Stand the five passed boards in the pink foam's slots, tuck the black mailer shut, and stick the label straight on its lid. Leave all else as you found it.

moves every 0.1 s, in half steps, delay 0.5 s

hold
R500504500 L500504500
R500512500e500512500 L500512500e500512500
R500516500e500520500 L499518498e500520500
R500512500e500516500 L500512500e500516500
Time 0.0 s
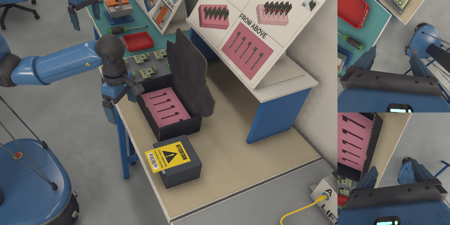C546 R473671414507600502451505413094e393637419 L427661525505600500436503423094e349625512

R500502500 L500502500
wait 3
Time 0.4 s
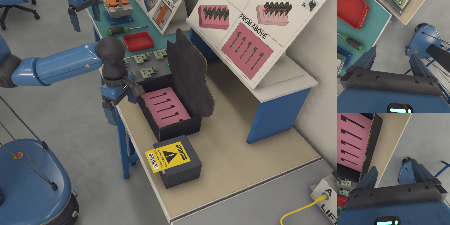C546 R473673414507600502451505413094e393639419 L427663525505600500436503423094e349628512

hold
hold
B501500499
B504498493
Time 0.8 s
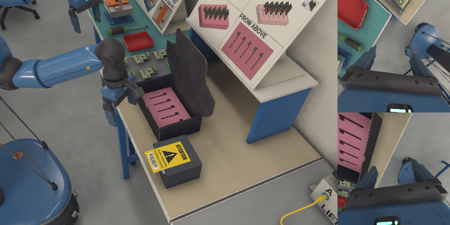C546 R473673414507600502451505413094e394640419 L427664525505600500436503423094e349628512

B509495483
B515492471
B520489461
B524486452
B528484445
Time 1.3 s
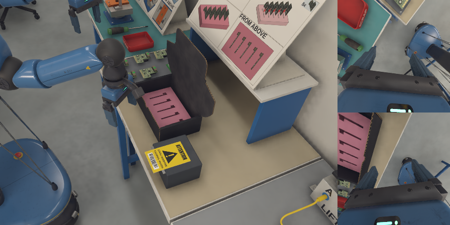C546 R473673413507600502450505413094e394640419 L428664524505600500435503424094e350628512

B531482440
B532481437
B532481435
B532482437
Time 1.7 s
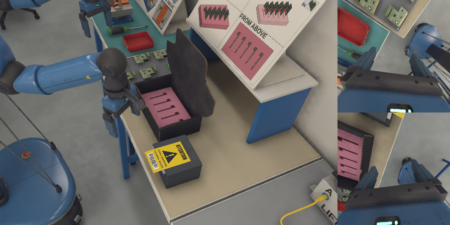C546 R478673397507600501441505420094e399640412 L446664513505600500427503432094e366628510

B531483440
B527484446
B523486453
B519490462
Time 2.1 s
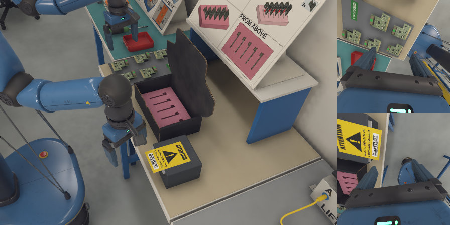C546 R481673370507600500426505433094e407640399 L472664489505600499415503447094e393628502

B514493472
B509496483
hold
hold
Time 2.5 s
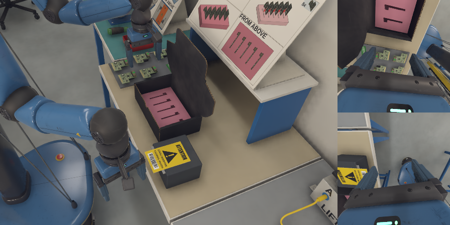C546 R480674345507600499416505446094e411640387 L491664465504600498408503462094e415628490

hold
hold
hold
hold
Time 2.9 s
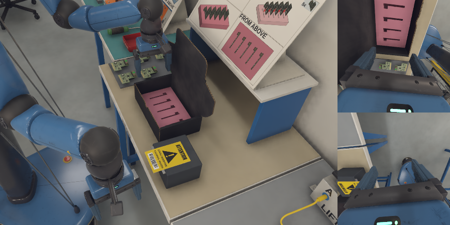C546 R478674337507600498413505451094e412640383 L496664456504600498405503468094e422628486

R507498510502504499460 L499500503502510499464
R515492526505512497460 L497498508505524497500
R523486547511520495460 L495498512508542494500
R533482562514528493500 L492498515513560491500
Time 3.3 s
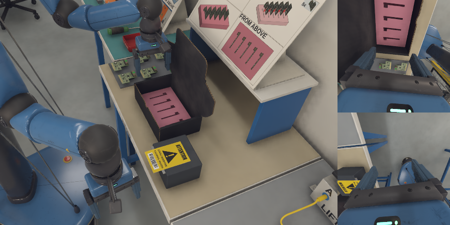C546 R478673338507600498413505451094e412640383 L495664456504600498406503467094e422628486

R541480578521534492460 L490500521518574491500
R545478589525540492460 L491504522521584492500
R542480597527542496460 L489508523523588493500
R538482602529542499469 L488510526528588493500
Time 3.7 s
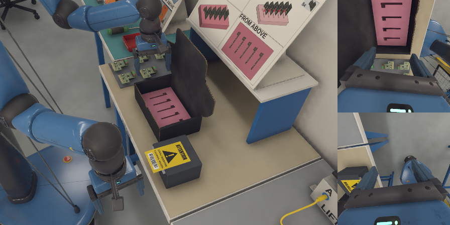C546 R481672343509600502409509459086e413640384 L495663458507600500401507486094e421629486

R530482604530542503500 L488510526529588495500
R523482605531542504500 L488512526530586498500
R520484606533540508500 L488512526533586499500
R513484607535540512500 L487512524536586500500
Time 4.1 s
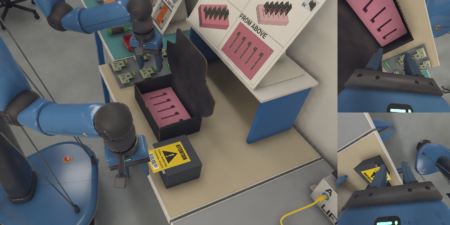C546 R490668362516598515402518490028e414640387 L493664462516598509413510547058e414633488

R507484608536540518500 L486514525539584503500
R503486608535538521500 L486514525540584504500
R496486609535536525500 L486514525543582505500
R489486608537536529500 L486514525546580506500
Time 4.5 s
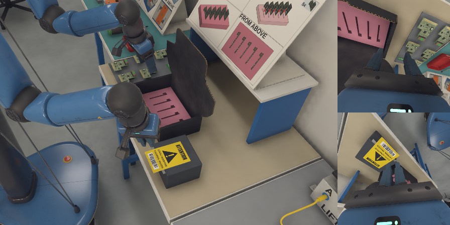C546 R496664386520593531404512525012e414640390 L490667468528595517462495592058e406637490

R482486607535536534500 L486514525547580508500
R477488606532534538500 L485514523547578510500
R470490605532532542500 L485516523550578511500
R463492601531530545500 L486516521553576512500
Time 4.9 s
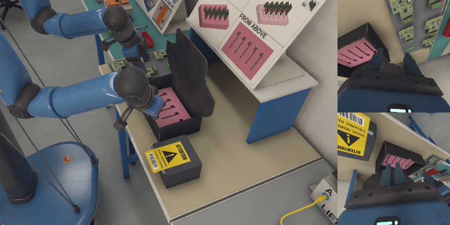C546 R497661410517586549416487552012e414641394 L487670474539589524524465590058e396640494

R464494589528526542500 L486518521555574511500
R468494574521522538500 L485518519555574513500
R475496553517514530500 L482518518556572514500
R485500532512508519500 L484520517558570513500
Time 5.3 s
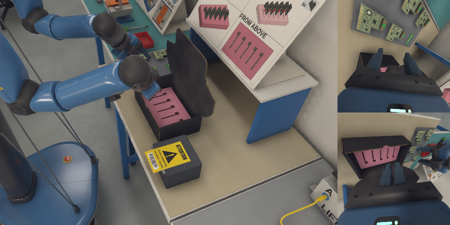C546 R492658434509575565441452564012e411641397 L484674479549582529571443542058e386642499

R492500515504504509500 L484524517561570514500
R497500504 L483526515561566514500
L484526513557558512500
L487524509548550512500
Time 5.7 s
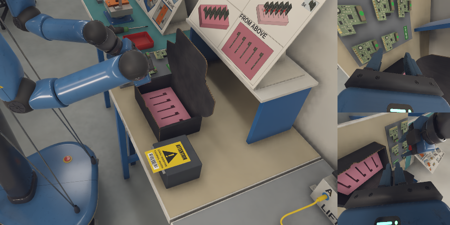C546 R485657450501565576468428562012e408642399 L481678483559574532581448473058e377643504

L490518507536536509500
L494512505522522504500
L496506502510510502500
L500500500
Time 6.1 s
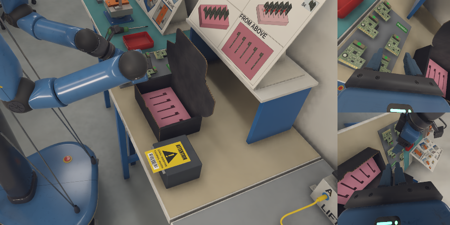C546 R484657452499564577473426561012e408642399 L477683487568566533557481420058e369643509

hold
hold
L502504499
L504508500
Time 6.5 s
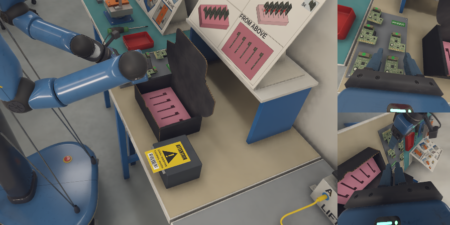C546 R484657452499564577472426561012e408642399 L476686488571563532541500409058e366642510

L505512502
L505516502
L504518500
L502518499
L500514500
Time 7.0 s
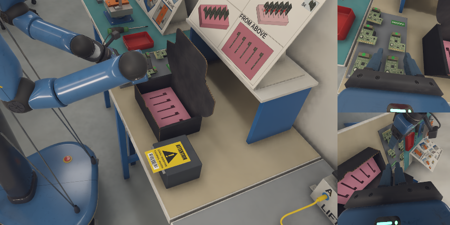C546 R484657452500564577472426561012e408642399 L476687488571563532541500409058e366643510

L500508500
hold
hold
hold
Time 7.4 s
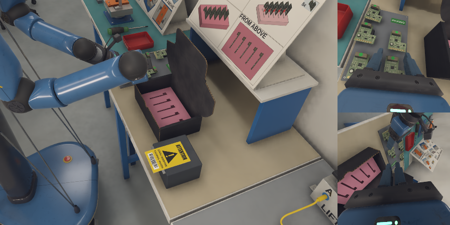C546 R484657452500564577472426561012e408642399 L477691488571563532541500409058e367643509

L500500500500500500470
hold
hold
hold
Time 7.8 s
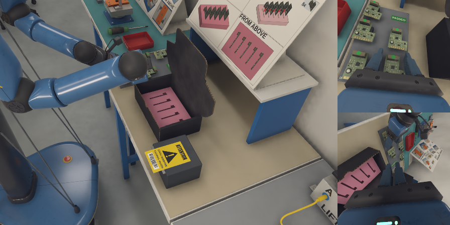C546 R484657452500564577472426561012e408642399 L477692488571563532541500409058e367643509

hold
hold
hold
hold
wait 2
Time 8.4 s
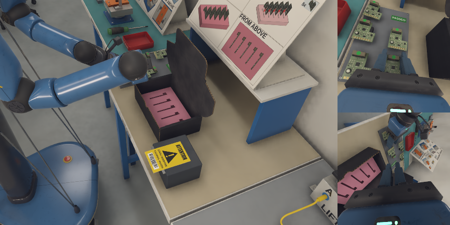C546 R484657452500564577472426561012e408642399 L477692488571563532541500409037e367643509

L499494498
L499484498
L501472497496500497500
L506460495491500496500
L512452487483500493500
L517450480477500489500
L522450478474500488500
L526452476471500487500
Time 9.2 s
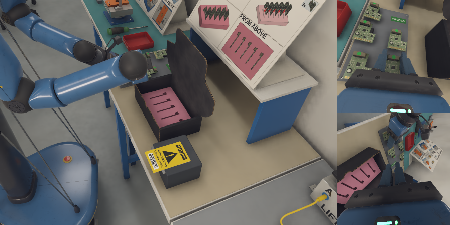C546 R484657452499564577472426561012e408642399 L477690488571563531541499409037e367643510

L527456473469500487500
L528462470469500487500
L529470468470500486500
L532478466470500486500
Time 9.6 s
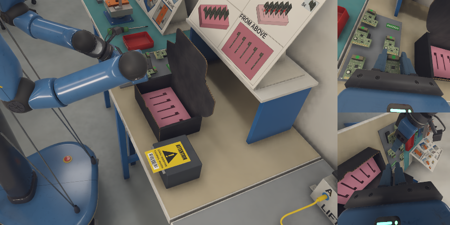C546 R484657452500564577472426561012e408642399 L480679484575562522540484410037e366643510

L533482468470500486500
L531484469470500486500
L524488472477500489500
L517490480483502493500
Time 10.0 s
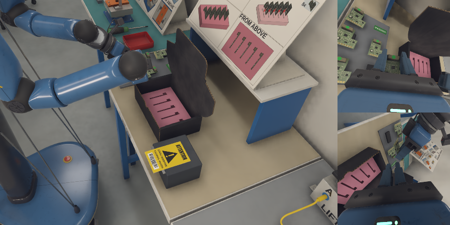C546 R484657452500564577472426561012e408642399 L487670478581558508538459417037e368643508

L510494488491502496500
L503498496496500497500
hold
hold
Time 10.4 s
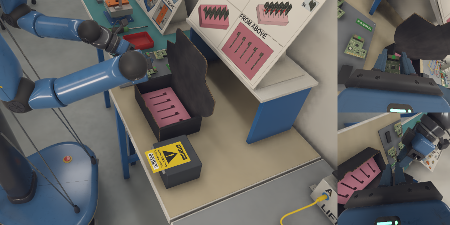C546 R484657452500564577472426561012e408642399 L494667471587549497532438428037e371643507

L500500500
R499502503
R498506510502502499500
R497512517
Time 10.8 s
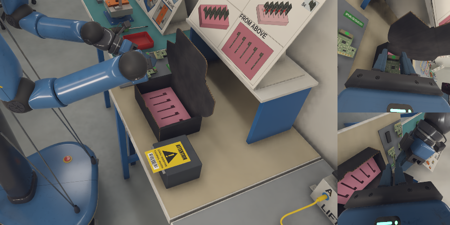C546 R484657452500564577472426561012e408642399 L496665469588546493530433432037e371643506

R496520524
R497522526
R499516521
R499508512
R500504504
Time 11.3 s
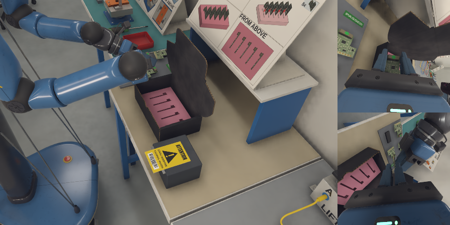C546 R484658453500563577473426561012e407642400 L496666469588546493530433432037e371643506

hold
hold
R500498500500500500488
hold
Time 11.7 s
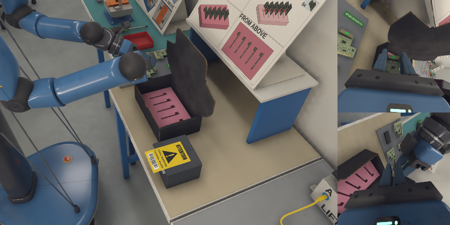C546 R483662458500563577473426561012e406642400 L496665469588546493530433432037e371643506

hold
hold
R499500498
hold
L500498500500500500515
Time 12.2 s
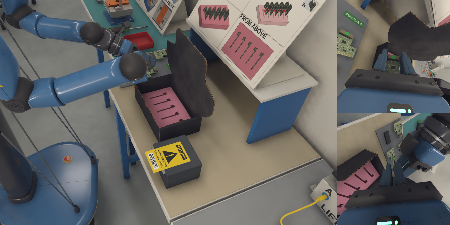C546 R483662459500563577473426561012e406642400 L496665469588546493530433432037e371643506

hold
hold
hold
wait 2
R500500500 L497496504
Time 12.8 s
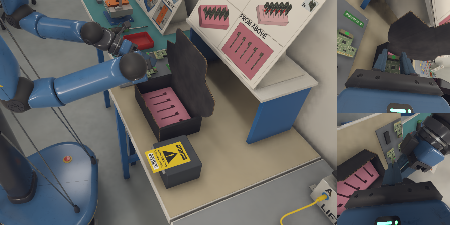C546 R483662459500563578472426561002e406642400 L496666469588547493530433432037e371643506

L493490508
R503502496497500499500 L485486519503500501506
R506506490496500497500 L477484530506500504500
R513508480491500496500 L472492538513500507500
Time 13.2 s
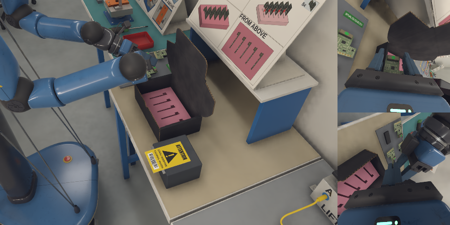C546 R483662458500563577473426561002e406642400 L496665469588547493530433432052e371643506

R520510468480500492500 L466506544522500509500
R527512460474500488500 L463520547528502511500
R533512454469500487500 L462526548530502512500
R534512452466500486500 L462528548531500513500
